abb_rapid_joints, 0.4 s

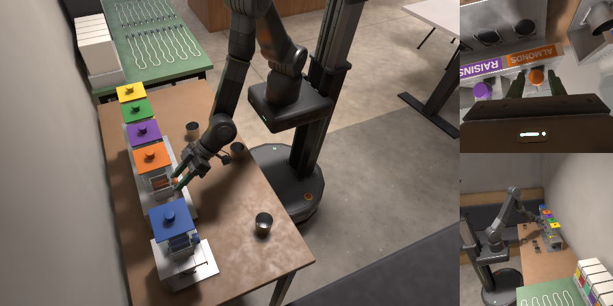R joints -30 48 101 -134 24 -17, 613 299 164, 76 10 -64, 0 99 16, 44. Torso joints 475. Base. Camera 652 853 912, -24 -61 -76, -92 39 -1
MoveAbsJ [-30.2,48.1,101.0,-133.9,24.0,-16.8], vmax, fine, tool0;
g_MoveTo 44.2;
Set_torso [474.8];
Set_base [0.0,0.0,0.0];

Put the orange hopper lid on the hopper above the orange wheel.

MoveAbsJ [-30.4,48.3,101.1,-133.9,24.6,-16.8], vmax, fine, tool0;
g_MoveTo 17.2;
Set_base [-0.1,0.2,0.0];
